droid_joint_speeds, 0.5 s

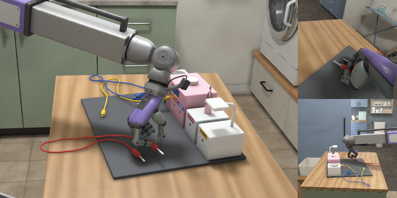R joints 27 81 263 -30 -87 135, 671 -429 33, 27 -17 -95, -87 -47 -17, 0, tips 18 36 105, 19 57 103, 7 32 77, -8 29 70, -16 30 61. Torso joints 704. Base. Camera 541 -1441 675, 10 89 -44, 99 -9 4

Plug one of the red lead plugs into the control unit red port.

[-0.12, 0.01, -0.158, 0.09, 0.45, -0.78, 1.00, 0.000, 0.000, 0.000, 0.000, -0.002, -0.001, 0.000, 0.000, -0.010, -0.001, -0.001, -0.009, -0.001, 0.002, -0.003, 0.000, 0.000, 0.000, 0.000]
